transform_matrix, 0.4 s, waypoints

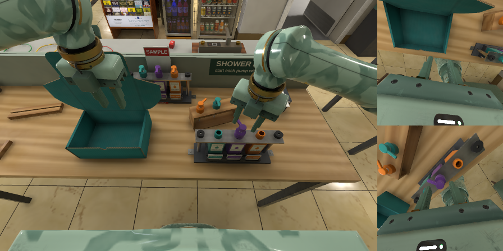R 401 -160 994, 1 1 -100, -53 -85 -1, 44. L 417 192 1060, 0 0 -100, -9 -100 0, 36. Base. Head 0 55. Camera 141 0 1354, 57 0 -82, 0 -100 0
right matrix: 0.849 -0.529 0.012 0.401 -0.529 -0.849 0.009 -0.160 0.006 -0.014 -1.000 0.994; gripper: 0.044
left matrix: 0.996 -0.090 0.003 0.417 -0.090 -0.996 -0.003 0.192 0.003 0.003 -1.000 1.060; gripper: 0.036
base: 0.000 0.000 0.000
head: 0.001 0.961

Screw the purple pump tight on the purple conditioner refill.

right matrix: 0.939 0.344 0.016 0.402 0.344 -0.939 0.003 -0.160 0.016 0.003 -1.000 0.975
head: 0.011 0.955
